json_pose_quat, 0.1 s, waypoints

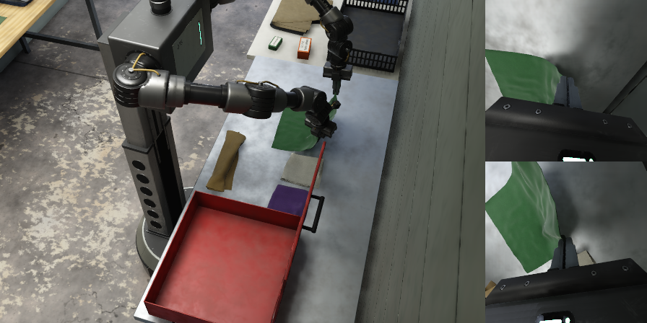R 574 162 110, 5 38 -92, 97 -25 -5, 2. L 563 415 110, 8 -14 -99, 100 3 8, 2. Base. Camera 798 -1168 1545, -25 59 -77, 93 36 -3
{"right": {"position": [0.574, 0.162, 0.110], "rotation": [0.137, -0.779, -0.596, -0.138], "gripper": 0.002}, "left": {"position": [0.563, 0.415, 0.110], "rotation": [0.079, 0.697, 0.713, -0.022], "gripper": 0.002}, "base": [0.000, 0.000, 0.000]}

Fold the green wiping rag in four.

{"right": {"position": [0.583, 0.162, 0.108], "rotation": [0.132, -0.778, -0.597, -0.143]}, "left": {"position": [0.573, 0.415, 0.108], "rotation": [0.080, 0.696, 0.713, -0.020], "gripper": 0.003}}
